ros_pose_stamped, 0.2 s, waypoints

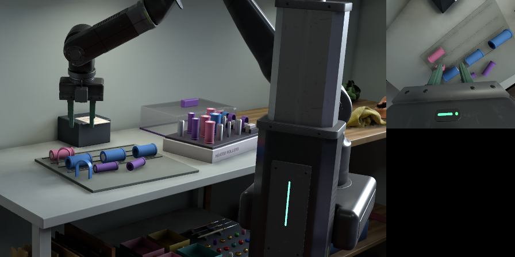R 1 620 118, 19 11 -98, 51 -86 0, 41. Base. Camera -1404 -274 514, 90 37 -23, 39 -92 6
pose: {position: {x: 0.0008, y: 0.6198, z: 0.1184}, orientation: {x: -0.958, y: -0.263, z: -0.106, w: 0.028}}
gripper: {position: 0.0410}
base: {forward: 0.0000, left: 0.0000, turn_left: 0.000}

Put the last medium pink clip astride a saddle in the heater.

pose: {position: {x: -0.0319, y: 0.6426, z: 0.1003}, orientation: {x: -0.964, y: -0.244, z: -0.103, w: 0.027}}
base: {forward: -0.0003, left: -0.0001, turn_left: 0.000}
